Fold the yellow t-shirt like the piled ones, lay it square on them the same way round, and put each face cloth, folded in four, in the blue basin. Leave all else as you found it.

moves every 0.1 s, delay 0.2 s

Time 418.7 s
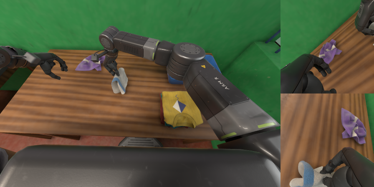C560 R465617348534592480420540546000t509536624i523546624m507552628r489543556l478542551e540560313 L404593330500600500488500401037t515479624i524427625m506427625r490460566l478461560e364548237

R510507498501497501500
R508505499
hold
hold
R501499499
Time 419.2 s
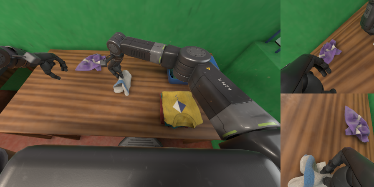C560 R469621348533593483418538543000t509536624i523546624m507552628r489543556l478542551e545563314 L404593330500600500488500401037t515479624i524427625m506427625r490460566l478461560e364548237

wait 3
R504501499500499501500
R507503499501497502500
R511506499502496504500
R514507498502495505500
R517509498502494506500
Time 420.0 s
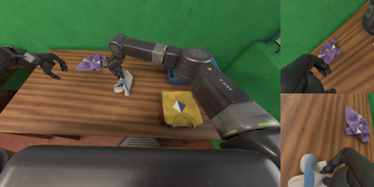C560 R471623348532593484416536541000t509536624i524546624m507552628r489543556l478542551e549564314 L404593330500600500488500401037t515479624i524427625m506427625r490460566l478461560e364548237

R518510498502493506500
R520511498503493507500e530510498
R520510498503493508500e531510497
R519510498503494508500e530511495
R516508498502495507500e525511494
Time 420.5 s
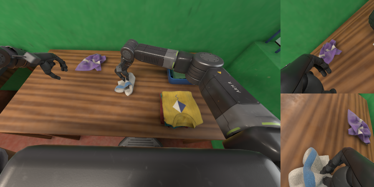C560 R479628347523597492409525533000t509536624i524546624m508553628r489543556l478542551e563569313 L404592330500600500488500401037t515479624i524427625m506427625r490460566l478461560e364548237

R513506499501496506500e519508495
R510504499501496505500
R506501499
hold
hold
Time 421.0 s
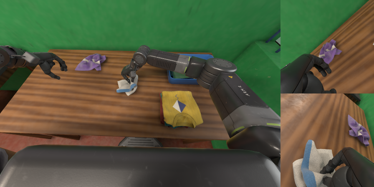C560 R485631347514599496405515527000t509536624i524546624m508553628r489543556l478542551e571572311 L404592330500600500488500401037t515479624i524427625m506427625r490460566l478461560e364548237

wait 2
Rt509529487i496490495m497483489r500499501l500500501
Rt507510496i500505500m499499495
Rt506491500i501521501m499514498r500498505l501497505
Rt506484501i501523500m499517499r500498509l501498505
Rt505481501i500521499m499517498
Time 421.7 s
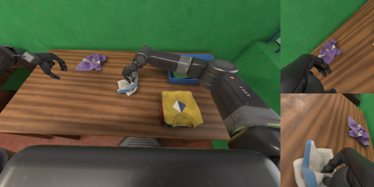C560 R485631347513599496404514526001t509538623i523551625m507556627r490542557l478542552e572573311 L404592330500600500488500401037t515479624i524427625m506427625r490460566l478461560e364548237

Rt501489500i500510499m499509499l500500502
Rt500497500i500502500m500503499r500500502l500500502
hold
Ri500502501m500501501l501499502
Rt500506499i500501500m500499500
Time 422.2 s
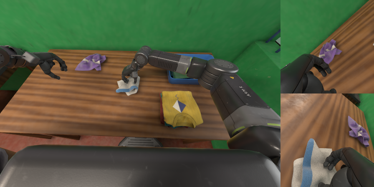C560 R485631347513599496404514526037t515520624i524572625m506573625r490540566l478540558e572573311 L404592330500600500488500401037t515479624i524427625m506427625r490460566l478461560e364548237

Rt500501500i500500501m500499500
Ri500498500
hold
hold
R501495500
R502491500501501501500
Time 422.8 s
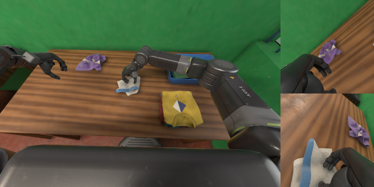C560 R485631347513599496404514526034t515522624i524571625m506572625r490540566l479539559e572573311 L404592330500600500488500401037t515479624i524427625m506427625r490460566l478461560e364548237

R502484499501502503500
R502480499501502504500
R502477499501501504500
R502479499501501503500
R502483499501501502500
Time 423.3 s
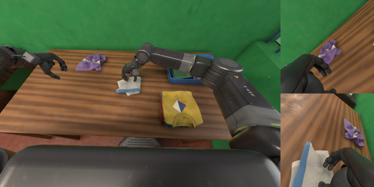C560 R485624347509600497405509528034t515522624i524571625m506572625r490540566l479539559e575571311 L404592330500600500488500401037t515479624i524427625m506427625r490460566l478461560e364548237

R502489499500501501500
R501494500500501501500
hold
hold
hold
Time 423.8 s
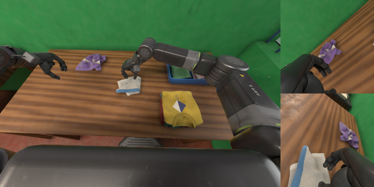C560 R486620347507600498405507530034t515522624i524571625m506572625r490540566l479539559e577569311 L404592330500600500488500401037t515479624i524427625m506427625r490460566l478461560e364548237

R504497498500502500500 L504500501t500496500i500503500m500504500
R508493498500505501500 L508502503i500501500m500502500
R512489497501509501500 L513505505t501485497i499507499m500507498r500499498l501500498
R515487497501513502500 L516506506t500499500i500500501m500501500r500499500l501500500
R518486496501515502500 L519508507t501490498i499506499m500506499r500500499l500500499
R520485496501516502500 L520509508t499506501i501499500m500499501r500500501l500500501
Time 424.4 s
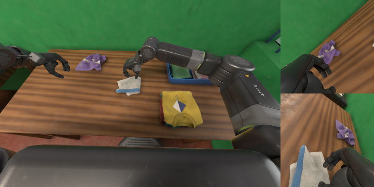C560 R489616346505600498409505541034t515522624i524571625m506572625r490540566l479539559e582567310 L408594332500600500488500401022t516470623i523432625m506432624r490459565l479461559e364549241

R520485496502517502500 L521511509
R520486496501517502500e519492493 L522511509t499506501r500500501
R520488496501517502500 L522511509
R521490496501517501500 L522511509
R521492495501517501500 L522513509500499500500
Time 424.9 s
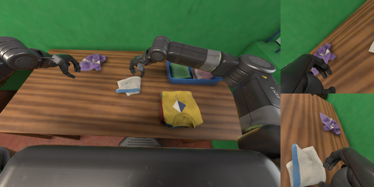C560 R498610345501600499424501565034t515522624i524571625m506572625r490540566l479539559e592565306 L418600337500600500488500401028t515475624i524431625m506431625r490460566l479461560e365553251

R520493496500517501500 L523513509500498500500
R520494496500517500500 L523514508501497500500
R520494496500517500500 L523515508501497500500e508507523
R520494496500517500500 L522515508500497500500e509508523
R520495496500517500500 L522514509500497500500
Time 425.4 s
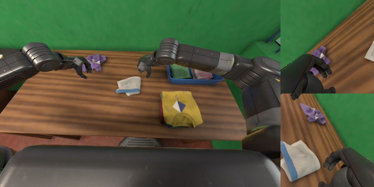C560 R508607343500600500446500584034t515522624i524571625m506572625r490540566l479539559e599564303 L429608341500600500491500400029t515475624i524431625m506431625r490460566l479461560e368558262

R521495497500517499500 L524516508500497500500
R520497496500517499500 L523517508
R519497496500516500500e505495497 L522516507500498500500
R517497496500514500500e505496497 L520514506500497500500
R514498497500511500500 L516511505
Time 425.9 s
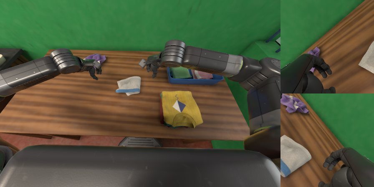C560 R518605342500600500473500596034t515522624i524571625m506572625r490540566l479539559e602563300 L439616346500600499495500400029t515475624i524431625m506431625r490460566l479461560e374563274

R510499498500508500500 L512508504
L506504501501499500500
R502499499500502500500
R501499498
L500498499
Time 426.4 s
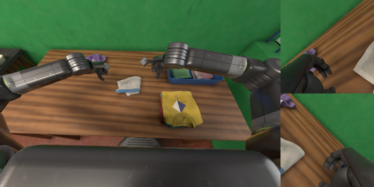C560 R522605341499600500485500599034t515522624i524571625m506572625r490540566l479539559e603563300 L444620348500600500498500400029t515475624i524431625m506431625r490460566l479461560e377567278

hold
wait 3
L500499500
hold
hold
hold
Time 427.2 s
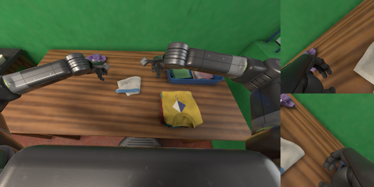C560 R522605341500600500485500599034t515522624i524571625m506572625r490540566l479539559e603563300 L444620348500600500498500400029t515475624i524431625m506431625r490460566l479461560e378567278

L504499500500498500500t500499500i500499500
L508501501499495500500t501494499i499502500m500503499r500500499l500500499
L513503503499492500500t500499500i500501500m500501500r500500501l501500500
L517506504499489500500t500496500i499501500m500502500r499500500l500500499
L520508505499487500500t501490498i499505499m500505499r500500498l500500498
L521510505498486500500t500499500i500500501m500501500r500500499l499500500
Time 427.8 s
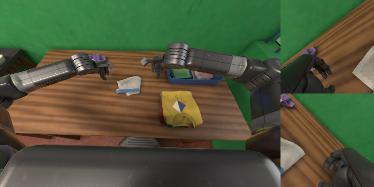C560 R522605341500600500485500599034t515522624i524571625m506572625r490540566l479539559e603563300 L448621349501600499508499400025t515472624i524432625m506433625r490460566l479461559e382569283

L521511505498485500500t500504501i501500501m500499501r500500501l500500501
L521512505498485500500i501498501m500497501e527510523
L520512505498485500500r500500501
L519512505499486500500
L518513503499491500500
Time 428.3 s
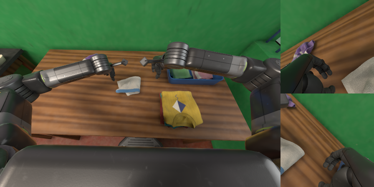C560 R522605341500600500485500599034t515522624i524571625m506572625r490540566l479539559e603563299 L458627352502600496533495406025t515473625i524433626m506433625r490460566l478461560e394575294

L515513502
L511511502
L508509501
L504505500
hold
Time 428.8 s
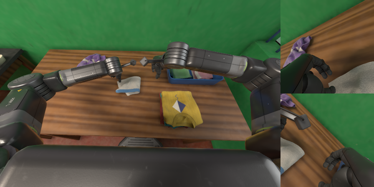C560 R522605341500600500485500599034t515522624i524571625m506572625r490540566l479539559e603563299 L465634354502600495540494409025t515473625i524433626m506433625r490460566l478461560e402580298

hold
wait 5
L499500499
L499502499
L500505499
L500507499
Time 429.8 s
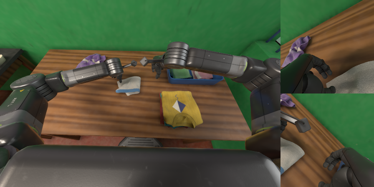C560 R522605341500600500485500599034t515522624i524571625m506572625r490540566l479539559e603563299 L465635354502600495540494408025t515473625i524433626m506433625r490460566l478461560e402580298

L500508499
L500508500
L500507499
L500505499
hold
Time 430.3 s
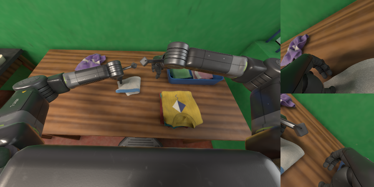C560 R522605341499600500485500599034t515522624i524571625m506572625r490540566l479539559e603563300 L465638354502600495540494408026t515474625i524433626m506433625r490460566l478461560e403582298

hold
Lt500496500i500504500m500503500
Lt500494500i500506500m500505500
Li500506500
Lt500499500i500506500m500505500
Li500506499m500505500
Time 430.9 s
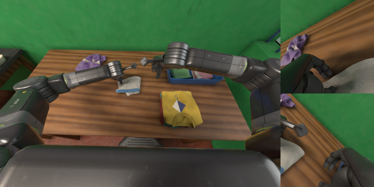C560 R522605341499600500485500599034t515522624i524571625m506572625r490540566l479539559e603563300 L465638354503600495540494408021t515472625i524437626m506436625r490460566l478461560e403582298

Li500506499m500505500
Li500506500m500505500
Lm500505500
Li500505500m500505500
Li499506499m500505500
